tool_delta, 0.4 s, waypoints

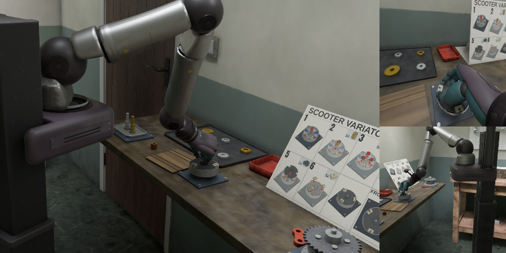R 81 559 1333, -3 85 52, 100 -1 7, 7, tips 15 31 124, 15 62 125, 7 45 63, -10 43 56, -22 42 51. Base. Camera 624, 2 33 94, 100 -7 0

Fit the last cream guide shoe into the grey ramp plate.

R500500500500500500504t500497500i500503500m500500500r500499500l500500500
